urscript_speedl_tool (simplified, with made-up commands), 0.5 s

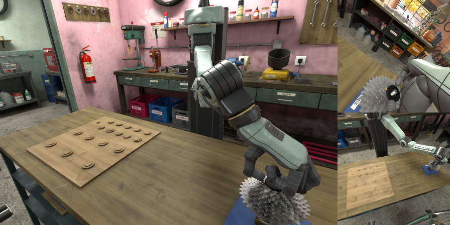R 218 313 316, 1 100 -2, 80 -2 -60, 24, tips 22 26 129, 22 87 130, 8 53 90, -13 48 79. Base. Camera 450, -2 37 93, 100 5 0

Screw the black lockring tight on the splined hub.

speedl(in_tool([-0.001, 0.003, -0.001, 0.01, 0.00, -0.53]), a=5)
rq_move(201)
set_thumb([0.000, 0.000, 0.000])
set_index([0.000, 0.000, 0.000])
set_middle([0.000, 0.000, 0.000])
set_ring([0.000, 0.000, 0.000])
set_base([0.000, 0.000, 0.000])
